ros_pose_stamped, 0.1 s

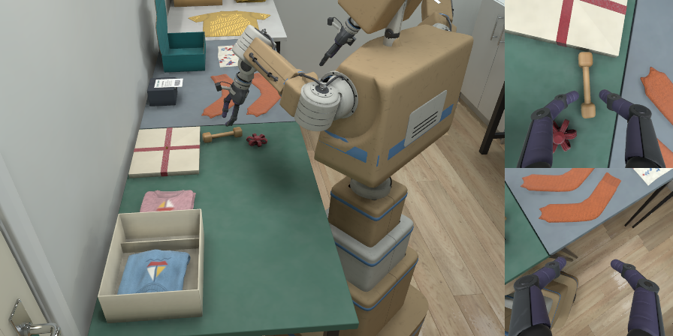R 438 -298 1008, 48 14 -86, 26 -97 -1, 70, tips 0 -44 146, 0 42 146. L 530 147 887, 30 24 -92, 88 -45 17, 31, tips 0 24 146, 0 -23 147. Base. Camera -530 1012 1694, 58 -54 -60, -69 -72 -1
right_pose: {position: {x: 0.4379, y: -0.2976, z: 1.0083}, orientation: {x: -0.957, y: -0.124, z: -0.258, w: 0.040}}
right_gripper: {position: 0.0697}
right_thumb: {thumb_x: 0.0000, thumb_y: -0.0439, thumb_z: 0.1464}
right_index: {index_x: 0.0000, index_y: 0.0424, index_z: 0.1465}
left_pose: {position: {x: 0.5298, y: 0.1470, z: 0.8868}, orientation: {x: -0.828, y: -0.524, z: -0.196, w: 0.023}}
left_gripper: {position: 0.0311}
left_thumb: {thumb_x: 0.0000, thumb_y: 0.0243, thumb_z: 0.1461}
left_index: {index_x: 0.0000, index_y: -0.0234, index_z: 0.1467}
base: {forward: 0.0000, left: 0.0000, turn_left: 0.000}

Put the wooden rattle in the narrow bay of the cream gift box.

right_gripper: {position: 0.0702}
right_thumb: {thumb_x: 0.0000, thumb_y: -0.0444, thumb_z: 0.1464}
right_index: {index_x: 0.0000, index_y: 0.0426, index_z: 0.1466}
left_pose: {position: {x: 0.5353, y: 0.1545, z: 0.8608}, orientation: {x: -0.827, y: -0.526, z: -0.196, w: 0.021}}
left_gripper: {position: 0.0316}
left_thumb: {thumb_x: 0.0000, thumb_y: 0.0245, thumb_z: 0.1461}
left_index: {index_x: 0.0000, index_y: -0.0237, index_z: 0.1468}
base: {forward: 0.0000, left: 0.0000, turn_left: -0.001}
